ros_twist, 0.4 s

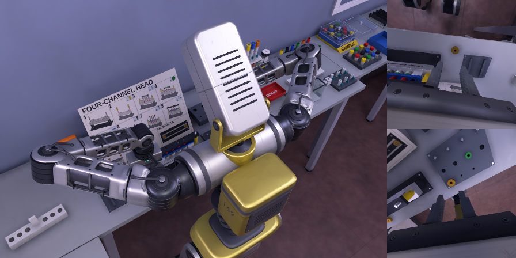R 310 -193 150, 1 0 -100, -26 -96 -1, 32. L 283 164 146, 0 0 -100, 9 100 0, 37. Base. Camera -383 428 1216, 54 -37 -76, -53 -84 3

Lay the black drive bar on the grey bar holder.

right_twist: {linear: {x: 0.037, y: -0.028, z: 0.064}, angular: {x: 0.00, y: 0.01, z: -1.91}}
right_gripper: {position: 0.028}
left_twist: {linear: {x: 0.068, y: -0.160, z: 0.080}, angular: {x: 0.00, y: 0.01, z: -1.49}}
left_gripper: {position: 0.037}
cmd_vel: {linear: {x: 0.000, y: 0.000}, angular: {z: 0.000}}
